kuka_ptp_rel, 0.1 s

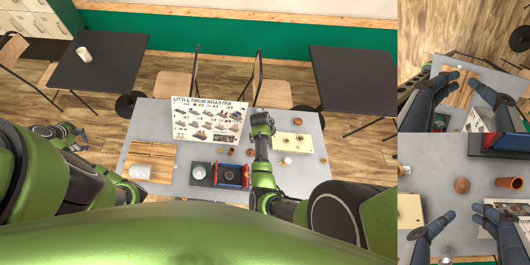R joints 2 0 90 -36 -85 -98, 468 -290 127, -2 6 -100, -13 99 6, 29, tips 0 -23 145, 12 23 146, -12 22 147. L joints 64 -1 117 31 -89 133, 306 557 283, 0 0 -100, 98 19 0, 15, tips 0 17 145, 12 -16 147, -12 -16 147. Torso joints 833. Base. Camera 91 7 1007, 40 4 -91, 10 -100 0

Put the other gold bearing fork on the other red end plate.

R: PTP_REL {A1 1.59, A2 2.35, A3 -3.45, A4 0.05, A5 1.84, A6 -0.62}
R: GRIP(28.7)
